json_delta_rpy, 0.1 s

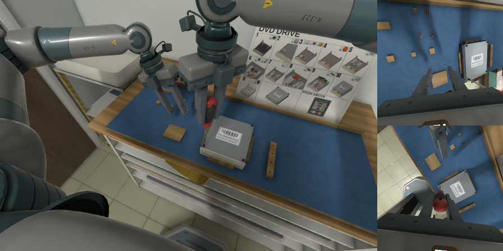R 416 100 195, 0 -2 -100, 77 -64 1, 32. L 506 238 79, -1 -40 -92, -2 -92 40, 50. Camera 125 32 509, 59 25 -77, 39 -92 0

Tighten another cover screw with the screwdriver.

{"right": {"position": {"x": -0.6, "y": 0.6, "z": 0.3}, "rotation": {"roll": -0.1, "pitch": -0.1, "yaw": -12.4}, "grip": 0.18}}
